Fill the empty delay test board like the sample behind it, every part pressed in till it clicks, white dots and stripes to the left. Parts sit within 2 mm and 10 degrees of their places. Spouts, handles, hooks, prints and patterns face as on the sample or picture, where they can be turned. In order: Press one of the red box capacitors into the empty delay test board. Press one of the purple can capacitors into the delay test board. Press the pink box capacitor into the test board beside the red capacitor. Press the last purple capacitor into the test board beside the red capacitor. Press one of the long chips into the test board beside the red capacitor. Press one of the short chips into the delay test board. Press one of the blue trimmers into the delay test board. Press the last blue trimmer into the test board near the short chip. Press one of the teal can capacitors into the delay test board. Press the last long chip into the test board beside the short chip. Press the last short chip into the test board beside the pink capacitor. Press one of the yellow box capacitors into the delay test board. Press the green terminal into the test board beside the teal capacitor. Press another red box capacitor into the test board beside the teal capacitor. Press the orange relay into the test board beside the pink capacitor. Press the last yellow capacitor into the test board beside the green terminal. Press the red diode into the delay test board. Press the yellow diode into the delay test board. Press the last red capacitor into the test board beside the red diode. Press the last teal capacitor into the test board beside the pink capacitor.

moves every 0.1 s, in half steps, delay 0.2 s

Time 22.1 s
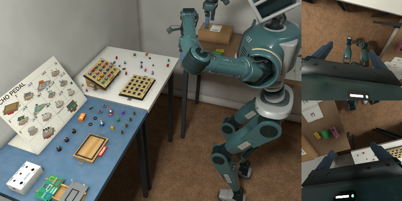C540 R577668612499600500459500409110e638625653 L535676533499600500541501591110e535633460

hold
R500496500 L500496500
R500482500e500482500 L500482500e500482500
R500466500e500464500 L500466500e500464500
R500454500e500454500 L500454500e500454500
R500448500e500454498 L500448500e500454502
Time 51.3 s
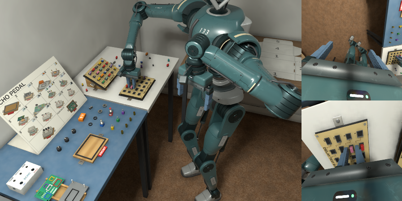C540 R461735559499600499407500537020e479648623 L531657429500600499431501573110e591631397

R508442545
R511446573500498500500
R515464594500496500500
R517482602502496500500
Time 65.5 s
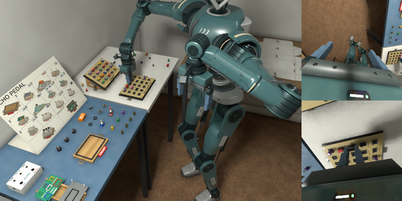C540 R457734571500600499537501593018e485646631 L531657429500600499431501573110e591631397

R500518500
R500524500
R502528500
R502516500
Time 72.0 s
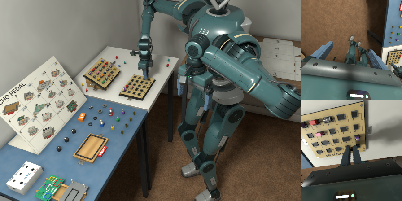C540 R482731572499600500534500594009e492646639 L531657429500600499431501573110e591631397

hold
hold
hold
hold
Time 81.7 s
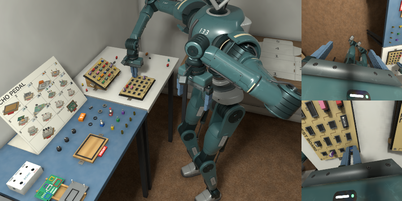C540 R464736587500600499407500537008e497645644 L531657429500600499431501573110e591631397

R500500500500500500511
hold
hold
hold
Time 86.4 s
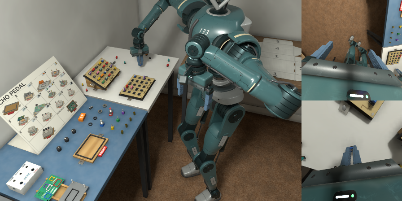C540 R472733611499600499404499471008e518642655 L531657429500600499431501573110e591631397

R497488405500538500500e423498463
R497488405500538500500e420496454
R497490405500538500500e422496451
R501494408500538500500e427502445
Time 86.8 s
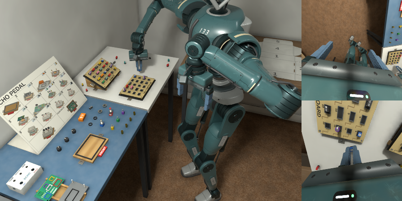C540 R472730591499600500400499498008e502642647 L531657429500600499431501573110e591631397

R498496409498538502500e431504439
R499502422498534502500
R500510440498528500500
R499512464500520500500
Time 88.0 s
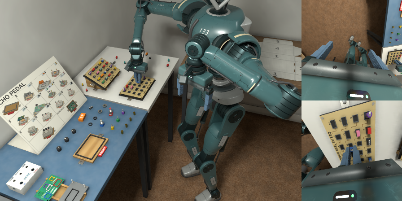C540 R472731565499600500407499536008e484645631 L531657429500600499431501573110e591631397

R500518500
R500518500
R500516500
R500516500
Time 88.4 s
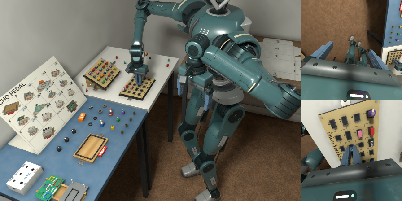C540 R472735565499600500407500537008e484646630 L531657429500600499431501573110e591631397

R500518500
R500526500
R500520500
R500508500
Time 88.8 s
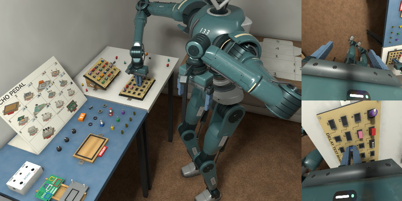C540 R472736565499600500407499537008e484647630 L531657429500600499431501573110e591631397

R500500500
hold
hold
hold
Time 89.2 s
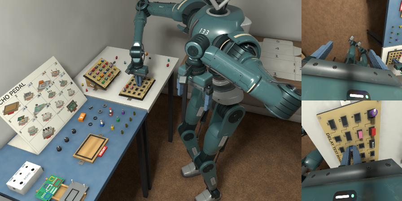C540 R472736565499600500407500537008e484647630 L531657429500600499431501573110e591631397

hold
R500500500500500500511
hold
hold
hold
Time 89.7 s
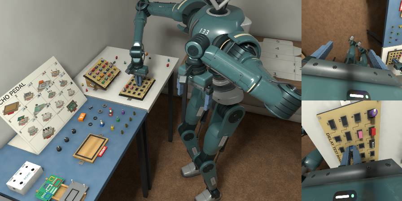C540 R472736565499600500407499537017e484647630 L531657429500600499431501573110e591631397

R500488500
R500470500
R500450502e509474515
R500434502e510466517
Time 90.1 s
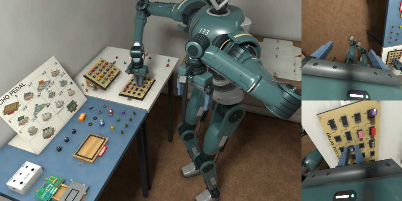C540 R472734565499600500407499537019e484646631 L531657429500600499431501573110e591631397

R500430500
R500438500
R500458500
R500482500
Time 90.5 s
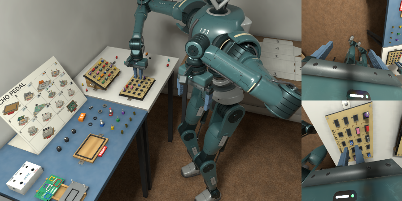C540 R472722565499600499407499537019e486641633 L531657429500600499431501573110e591631397

hold
hold
hold
R500500500
B501495500
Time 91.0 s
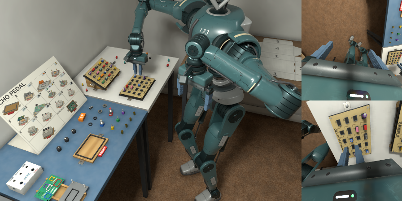C540 R472717565499600500407499537019e487639634 L531657429500600499431501573110e591631397

B502488500
B504480501
B506474501
B506470501
B506470501
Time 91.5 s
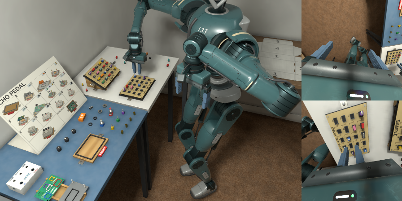C540 R469717570499600500407499537019e483639641 L528657434500600499431501572110e587631404

B505473501
B505478501
B503486501
hold
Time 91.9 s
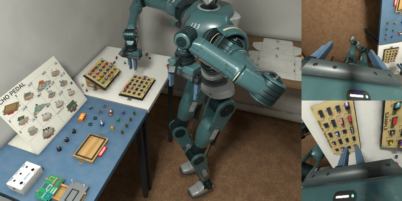C540 R463717581499600499407500537019e477639651 L522657445500600499431501572110e582631414

hold
hold
hold
hold
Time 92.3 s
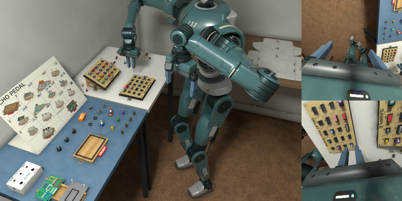C540 R462717583499600499407499537019e476639652 L521657447500600499431501572110e581631416

hold
hold
R492506523500502500500
R481514550500504500500
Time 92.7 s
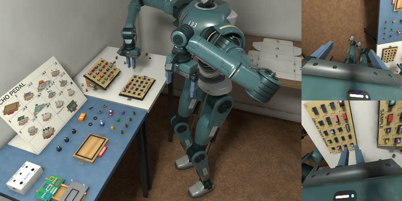C540 R462717583499600500407499537019e476639652 L521657447500600499431501572110e582631415

R475520574500506500500
R470524588502506500500
R467526595502508502500
R467528597500508502500
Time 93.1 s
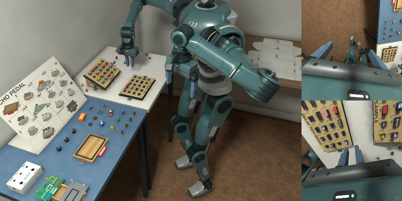C540 R457720594499600500408499540019e485641661 L521657447500600499431501572110e582631415

R467528597500508500500
R467528595502508500500
R465528591502506502500
R468528585502506502500
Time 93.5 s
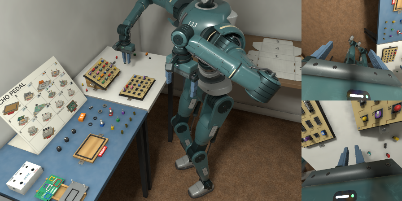C540 R450726615499600500411499545019e495642668 L521657447500600499431501572110e582631415

R475526572502506500500
R483524551500506500500
R489514527
R497506510
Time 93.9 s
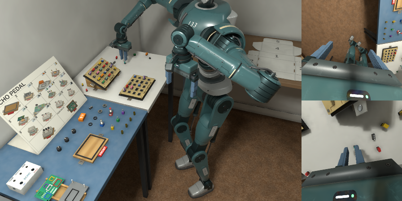C540 R445731630498600501413498548019e498642669 L521657447500600499431501572110e582631415

hold
hold
hold
hold
R500500498
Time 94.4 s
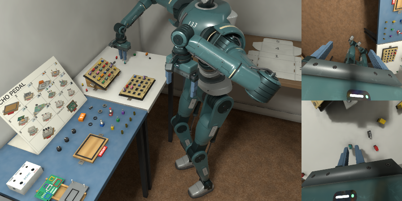C540 R443733634498600501413498550019e499643669 L521657447500600499431501572110e582631415

hold
R500500498
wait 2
R508512501
R514522501498500498500
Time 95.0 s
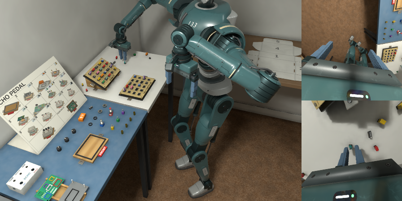C540 R443733634498600501413498550019e498643669 L521657447500600499431501572110e582631415

R510524501
R502522500
R500518500
R500514500
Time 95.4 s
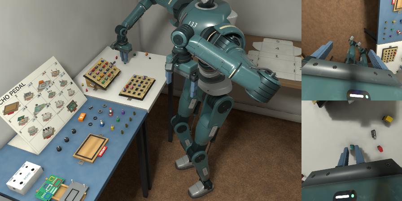C540 R445737634499600500413499550019e498643669 L521657447500600499431501572110e582631415

hold
hold
hold
hold
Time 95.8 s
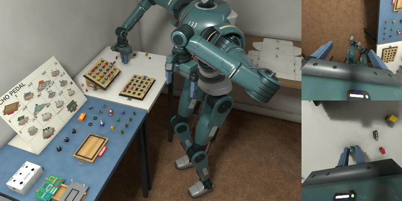C540 R445740634499600500413499550019e497644669 L521657447500600499431501572110e582631415

R500500500498500500480
hold
hold
hold
R500498496500502500500
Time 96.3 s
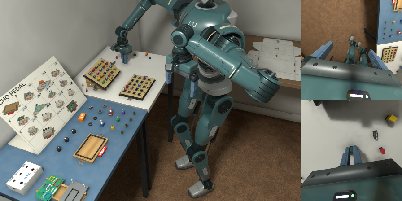C540 R445740634499600499413500550009e497644669 L521657447500600499431501572110e582631415

R506490478500510500500e494492499
R514480457500520500500
R522476434502528500500
R530480416500534498500
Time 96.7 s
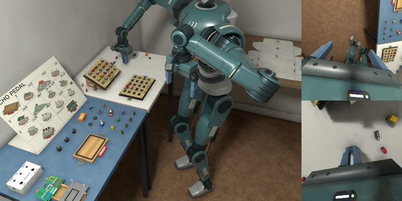C540 R447738629499600499417500556009e496643668 L521657447500600499431501572110e582631415

R533482407500536500500
R533484405500538500500
R535484403500538500500
R535486403498538500500e449502461
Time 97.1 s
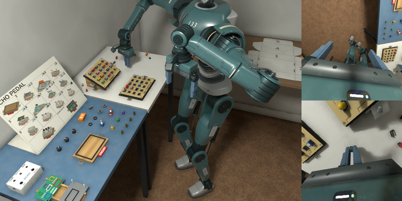C540 R453734613499600500432499573009e493643666 L521657447500600499431501572110e582631415

R535488403498538500500e444500453
R533488405500538500500e443502448
R535490405500538500500
R535490403498538500500
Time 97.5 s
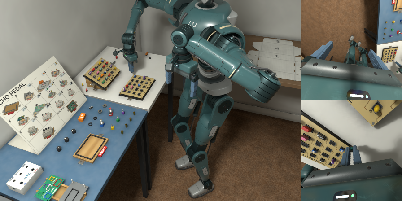C540 R461731590499600500458500591009e479644655 L521657447500600499431501572110e582631415

R537492403498538500500
R537494405500538500500e449518421
R535496409500538500500e454516413
R532500415498538500500e464518416
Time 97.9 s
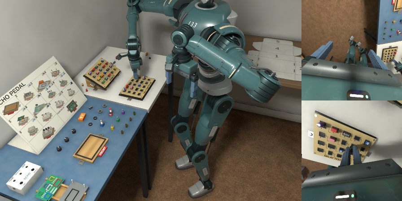C540 R468729569499600500484500599009e467648639 L521657447500600499431501572110e582631415

R529508430498534500500
R521512450500526500500
R511510473500516500500
hold
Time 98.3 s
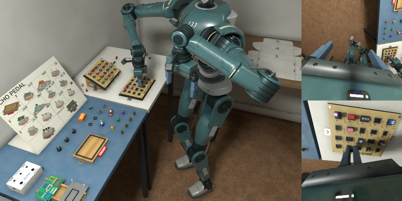C540 R474730555499600500508500600009e461652623 L521657447500600499431501572110e582631415

R500500500
hold
hold
hold
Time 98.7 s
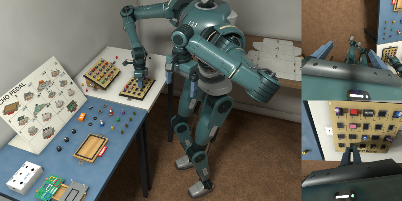C540 R475731553499600500511500599009e461653622 L521657447500600499431501572110e582631415

R500500502
R498500504
R498500502
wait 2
R502512500
R504522498498498498500
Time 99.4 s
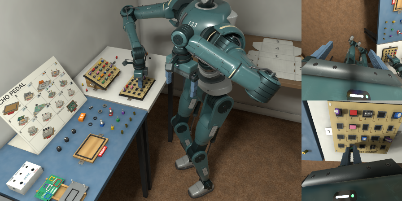C540 R474731554499600500511500599009e461653623 L521657447500600499431501572110e582631415

R504524498
R500518500500500500500
R500516500
R500516500
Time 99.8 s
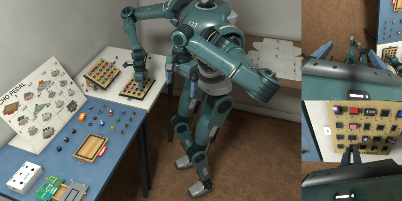C540 R475735554500600499510501599009e461655622 L521657447500600499431501572110e582631415

R500524500
R500528500
R500514500
R500502500
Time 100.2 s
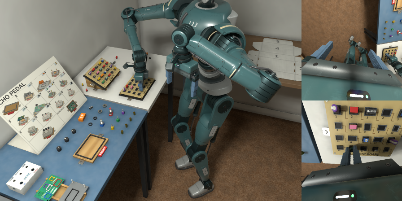C540 R475736554499600500510500599009e461656622 L522657447500600499431501572110e582631415

R500500500
hold
hold
hold
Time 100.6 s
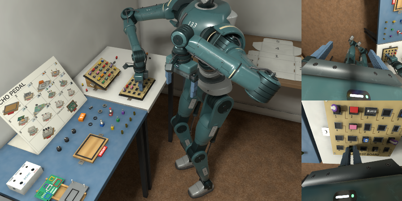C540 R475736554499600500510500599009e462656622 L521657447500600499431501572110e582631415

R500498500500500500510
hold
hold
R500500500
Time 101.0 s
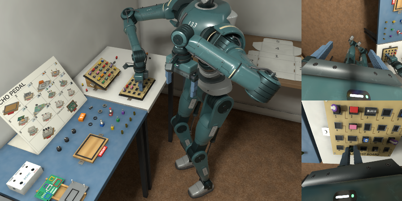C540 R475736554499600500510501599016e462656622 L521657447500600499431501572110e582631415

R500498500500502500500
R498478502500512500500
R495456508500524500500e499472516
R488440521500534500500
R478434538500540498500
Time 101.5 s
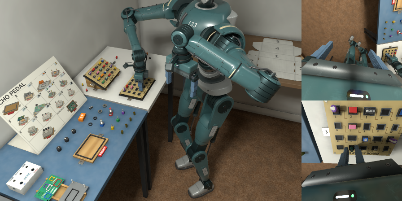C540 R474732554499600499516501599019e461653624 L521657447500600499431501572110e582631415

R467442555500542498500
R459458569500542500500
R455472576500542500500
R455484578500542500500
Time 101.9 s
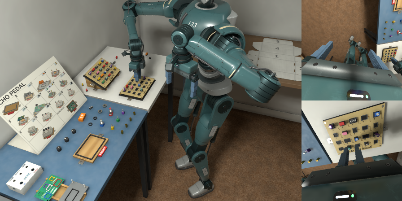C540 R469720563500600499544501590019e466646638 L521657447500600499431501572110e582631415

R452494580502544500500
R452502580502544500500e545486558
R450506580500542500500
R450508580500542500500
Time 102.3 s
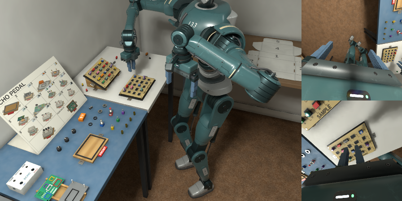C540 R460717580499600499571501571019e476644652 L521657447500600499431501572110e582631415

R452512580502542500500
R452516580502544502500
R453520578500542502500
R452520580500542502500
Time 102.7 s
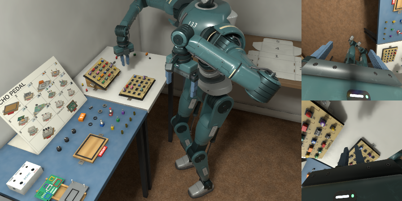C540 R450718595499600499587501548019e483643659 L521657447500600499431501572110e582631415

R452522580500544500500
R453524578500544500500
R453526578502542502500
R455528576502542502500
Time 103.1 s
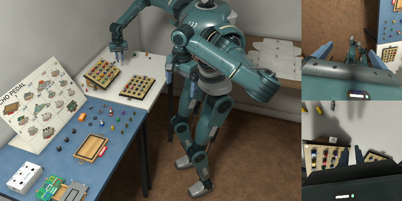C540 R440723612499600499598501518019e489644663 L521657447500600499431501572110e582631415

R455530574502542500500e492498495
R459530569500542500500e487500491
R465526555500536502500e493508493
R476524542502528502500e491510493
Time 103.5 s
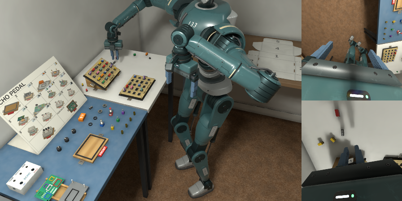C540 R429729630499600500598501482019e488645663 L521657447500600499431501572110e582631415

R488514523502516500500
hold
hold
hold
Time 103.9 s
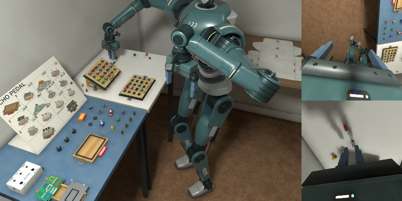C540 R425733638498600501594502465019e487646662 L521657447500600499431501572110e581631415

hold
R506520501498502500500
R512536501496504498500
R512532501
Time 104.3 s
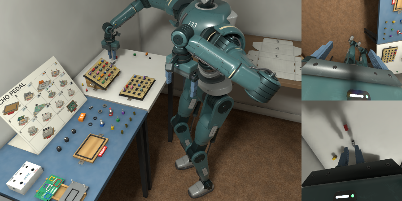C540 R425733638498600501594502465019e487646662 L521657447500600499431501572110e581631415

R504520500
R500512500
R498508500
R500504500
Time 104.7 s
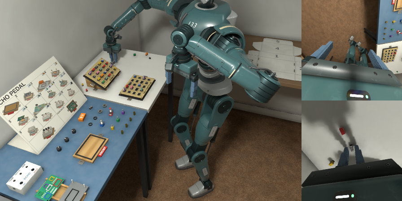C540 R426740638499600499593500464019e486648661 L521657447500600499431501572110e581631415

hold
hold
hold
R500500500500500500481
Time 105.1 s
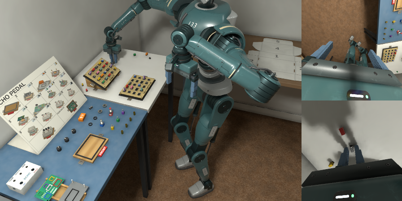C540 R426740638499600499593500464019e486648661 L521657447500600499431501572110e581631415

hold
hold
hold
hold
hold
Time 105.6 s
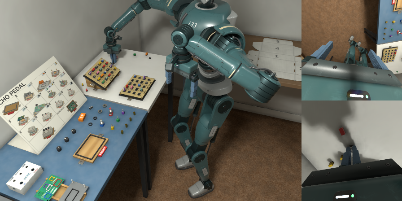C540 R426740638499600499593500464006e486648661 L521657447500600499431501572110e581631415

R505496494500490500500
R512488483500470500500
R521482470500450500500
R530480459500436500500
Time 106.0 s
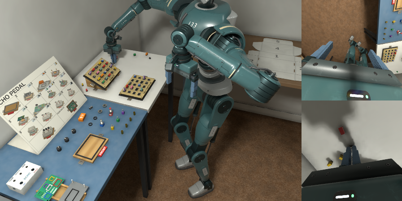C540 R428739636499600499596500473006e487648662 L521657447500600499431501572110e581631415

R537482451500430500500
R539486445500428498500
R541488444500426498500
R541488444500426498500
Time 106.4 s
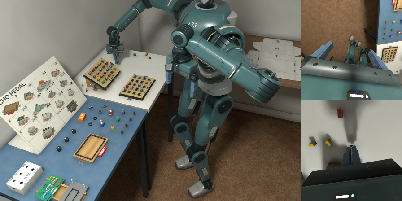C540 R435736626500600500597500523006e489646663 L521657447500600499431501572110e581631415

R541488446498426500500
R541488446498426500500e494496495
R543490446500426498500e489492493
R541492444500426498500
